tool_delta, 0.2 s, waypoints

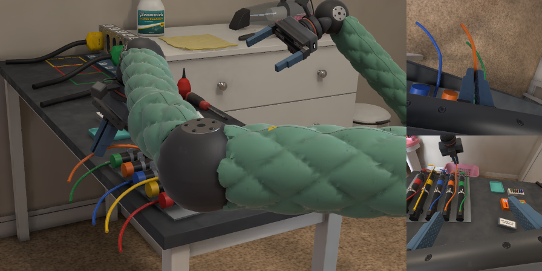R 163 337 1504, -82 39 -41, -54 -32 78, 110. L -201 477 1194, -43 90 -5, -61 -24 76, 4. Camera 553, 1 35 94, 100 -3 0

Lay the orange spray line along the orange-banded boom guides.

R499500500500500500500 L516501470497498508496
